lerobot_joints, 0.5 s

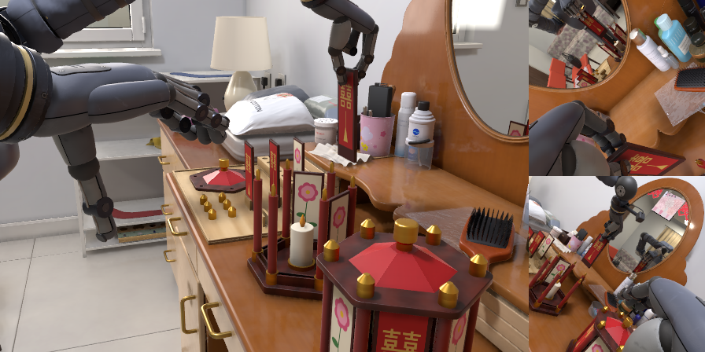R joints 77 109 -70 123 146 -42 -53, 401 -332 321, 33 37 -86, 58 64 50, 96, tips 15 -12 123, 21 106 124, 4 106 125, -13 107 122, -28 104 102. L joints 119 10 -110 69 81 -83 71, 662 72 347, 0 19 -98, -96 -28 -5, 1, tips 15 -38 124, 24 -54 125, 6 -54 125, -10 -43 56, -22 -42 51. Torso joints 649. Base. Camera 464 -749 462, 7 94 -32, 100 -7 1
{"right_j1.pos": 77.1, "right_j2.pos": 109.2, "right_j3.pos": -69.6, "right_j4.pos": 123.5, "right_j5.pos": 146.0, "right_j6.pos": -42.0, "right_j7.pos": -53.3, "right_grip.pos": 100, "right_thumb_x.pos": 15.0, "right_thumb_y.pos": -12.1, "right_thumb_z.pos": 123.1, "right_index_x.pos": 21.1, "right_index_y.pos": 105.7, "right_index_z.pos": 124.2, "right_middle_x.pos": 4.0, "right_middle_y.pos": 106.3, "right_middle_z.pos": 125.3, "right_ring_x.pos": -12.5, "right_ring_y.pos": 106.7, "right_ring_z.pos": 121.6, "right_little_x.pos": -28.1, "right_little_y.pos": 104.4, "right_little_z.pos": 102.2, "left_j1.pos": 119.2, "left_j2.pos": 9.8, "left_j3.pos": -110.4, "left_j4.pos": 69.4, "left_j5.pos": 81.1, "left_j6.pos": -83.2, "left_j7.pos": 70.5, "left_grip.pos": 1, "left_thumb_x.pos": 15.0, "left_thumb_y.pos": -38.1, "left_thumb_z.pos": 124.3, "left_index_x.pos": 24.2, "left_index_y.pos": -53.9, "left_index_z.pos": 125.4, "left_middle_x.pos": 6.0, "left_middle_y.pos": -54.2, "left_middle_z.pos": 125.3, "left_ring_x.pos": -10.1, "left_ring_y.pos": -43.2, "left_ring_z.pos": 55.7, "left_little_x.pos": -22.0, "left_little_y.pos": -41.9, "left_little_z.pos": 50.8, "t1.pos": 648.9, "forward.pos": 0.0, "left.pos": 0.0, "turn_left.pos": 0.0}

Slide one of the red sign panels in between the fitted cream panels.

{"right_j1.pos": 77.1, "right_j2.pos": 109.1, "right_j3.pos": -69.5, "right_j4.pos": 123.5, "right_j5.pos": 145.9, "right_j6.pos": -42.0, "right_j7.pos": -53.2, "right_grip.pos": 100, "right_thumb_x.pos": 14.9, "right_thumb_y.pos": -12.0, "right_thumb_z.pos": 123.1, "right_index_x.pos": 21.1, "right_index_y.pos": 105.6, "right_index_z.pos": 124.2, "right_middle_x.pos": 3.9, "right_middle_y.pos": 106.3, "right_middle_z.pos": 125.3, "right_ring_x.pos": -12.6, "right_ring_y.pos": 106.7, "right_ring_z.pos": 121.6, "right_little_x.pos": -28.2, "right_little_y.pos": 104.3, "right_little_z.pos": 102.2, "left_j1.pos": 118.5, "left_j2.pos": 10.1, "left_j3.pos": -110.6, "left_j4.pos": 70.4, "left_j5.pos": 80.4, "left_j6.pos": -82.7, "left_j7.pos": 71.5, "left_grip.pos": 0, "left_thumb_x.pos": 16.3, "left_thumb_y.pos": -54.7, "left_thumb_z.pos": 118.4, "left_index_x.pos": 22.1, "left_index_y.pos": -45.7, "left_index_z.pos": 122.5, "left_middle_x.pos": 5.5, "left_middle_y.pos": -46.4, "left_middle_z.pos": 121.4, "left_ring_x.pos": -10.4, "left_ring_y.pos": -42.6, "left_ring_z.pos": 55.7, "left_little_x.pos": -21.5, "left_little_y.pos": -41.5, "left_little_z.pos": 51.2, "t1.pos": 649.0, "forward.pos": 0.0, "left.pos": 0.0, "turn_left.pos": 0.0}
